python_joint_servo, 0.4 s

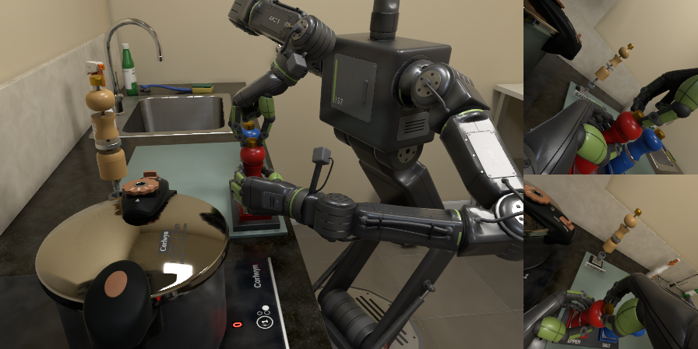R joints 118 -12 -96 81 87 -105 123, 429 110 198, 2 -2 -100, 82 -58 3, 15, tips 15 31 125, 24 61 125, 6 61 126, -10 43 56, -22 42 51. L joints 25 59 -36 109 140 -33 7, 431 118 128, -26 -96 -8, -97 26 -1, 27, tips 16 -25 124, 21 -67 126, 4 -67 126, -13 -71 122, -27 -65 110. Torso joints 428. Base. Camera 747 791 487, -40 -80 -44, -89 45 0
right.servo_j([2.055, -0.209, -1.677, 1.422, 1.519, -1.841, 2.147])
right.gripper.move(0.015)
right.move_thumb(0.015, 0.031, 0.125)
right.move_index(0.024, 0.061, 0.125)
right.move_middle(0.006, 0.061, 0.126)
right.move_ring(-0.010, 0.043, 0.056)
right.move_little(-0.022, 0.042, 0.051)
left.servo_j([0.435, 1.021, -0.626, 1.911, 2.448, -0.585, 0.128])
left.gripper.move(0.027)
left.move_thumb(0.016, -0.025, 0.124)
left.move_index(0.021, -0.067, 0.126)
left.move_middle(0.004, -0.067, 0.126)
left.move_ring(-0.013, -0.071, 0.122)
left.move_little(-0.027, -0.065, 0.110)
torso.move(0.428)
base.move(0.000, 0.000, 0.000)

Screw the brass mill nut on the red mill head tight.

right.servo_j([2.057, -0.218, -1.679, 1.404, 1.528, -1.862, 2.154])
right.gripper.move(0.000)
right.move_thumb(0.017, 0.052, 0.117)
right.move_index(0.022, 0.053, 0.123)
right.move_middle(0.006, 0.052, 0.122)
right.move_ring(-0.010, 0.042, 0.056)
right.move_little(-0.021, 0.041, 0.051)
left.servo_j([0.430, 1.026, -0.625, 1.915, 2.451, -0.587, 0.130])
left.gripper.move(0.012)
left.move_thumb(0.017, -0.055, 0.114)
left.move_index(0.020, -0.046, 0.118)
left.move_middle(0.004, -0.056, 0.121)
left.move_ring(-0.012, -0.065, 0.121)
left.move_little(-0.030, -0.062, 0.109)
base.move(0.000, 0.000, 0.001)
